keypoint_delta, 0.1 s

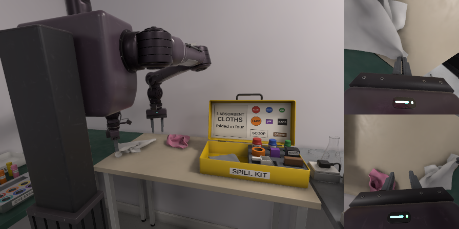R -97 308 992, 0 100 0, -100 0 -7, 40. L -336 403 975, 0 100 0, 33 0 -94, 3. Base. Camera 450, -1 22 98, 100 5 0

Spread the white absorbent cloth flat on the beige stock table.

R499501501500500500500500498 L499500500500501504503501496 B500500500
